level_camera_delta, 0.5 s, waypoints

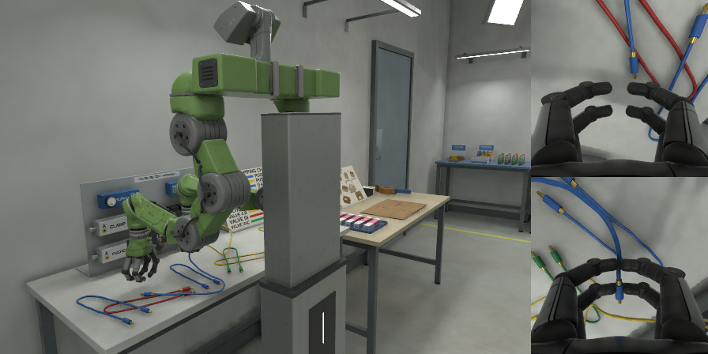R -290 495 1316, 0 100 0, -100 0 8, 0, tips 19 -8 131, 18 8 131, -18 11 129, -18 -12 129. L -431 532 1160, 0 100 -2, -33 -2 -94, 18, tips 19 17 130, 18 -17 130, -18 -17 130, -18 17 131. Base. Camera 578, 0 16 99, 100 2 0

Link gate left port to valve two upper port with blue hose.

R500500500t499520483i500469473m500472477r500529477 L487542481493488503497t500500501i500501501m500501500r500499500 B500500500
